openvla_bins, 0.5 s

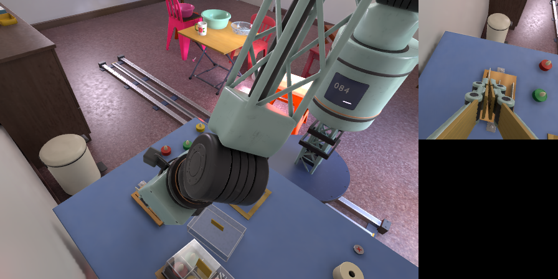R -150 140 578, -50 30 81, 61 -55 58, 0. Camera 588, 6 -69 -72

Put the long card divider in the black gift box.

161 112 130 134 79 80 0
